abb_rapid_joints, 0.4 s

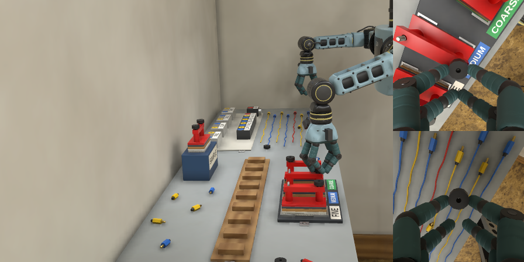R joints 112 96 -113 112 -93 89 -6, 372 -453 133, 0 0 -100, -92 -39 0, 22, tips 19 -19 131, 19 20 131, -19 13 129, -19 -13 130. L joints 35 104 -55 91 -78 72 -163, 340 591 103, 0 0 -100, -88 -48 0, 21, tips 19 18 131, 19 -19 130, -19 -7 127, -19 6 126. Torso joints 742. Base. Camera 383 2104 596, 19 -95 -24, -98 -18 -6
T_ROB_R: MoveAbsJ [111.6,96.4,-113.0,112.4,-93.0,89.4,-6.4], vmax, fine, tool0;
T_ROB_R: g_MoveTo 21.8;
T_ROB_R: Set_thumb [18.8,-18.5,131.1];
T_ROB_R: Set_index [18.6,19.5,131.0];
T_ROB_R: Set_middle [-18.6,12.9,129.4];
T_ROB_R: Set_ring [-18.6,-12.7,129.5];
T_ROB_L: MoveAbsJ [35.3,103.6,-54.6,90.5,-78.5,71.6,-162.7], vmax, fine, tool0;
T_ROB_L: g_MoveTo 20.9;
T_ROB_L: Set_thumb [19.0,18.1,130.6];
T_ROB_L: Set_index [18.6,-18.9,130.4];
T_ROB_L: Set_middle [-18.6,-7.3,126.5];
T_ROB_L: Set_ring [-18.6,6.1,126.5];
Set_torso [741.7];
Set_base [0.0,0.0,0.0];

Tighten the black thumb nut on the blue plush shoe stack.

T_ROB_R: MoveAbsJ [111.6,96.3,-113.0,112.3,-93.0,89.4,-6.3], vmax, fine, tool0;
T_ROB_R: g_MoveTo 6.3;
T_ROB_R: Set_thumb [18.8,-14.5,130.0];
T_ROB_R: Set_index [18.6,12.7,129.0];
T_ROB_L: MoveAbsJ [35.3,103.2,-54.2,90.0,-78.8,72.1,-166.4], vmax, fine, tool0;
T_ROB_L: g_MoveTo 25.2;
T_ROB_L: Set_thumb [19.2,21.6,130.9];
T_ROB_L: Set_index [18.6,-22.2,130.5];
T_ROB_L: Set_middle [-18.6,-10.4,126.6];
T_ROB_L: Set_ring [-18.6,9.2,126.6];
Set_base [-0.1,0.2,0.0];
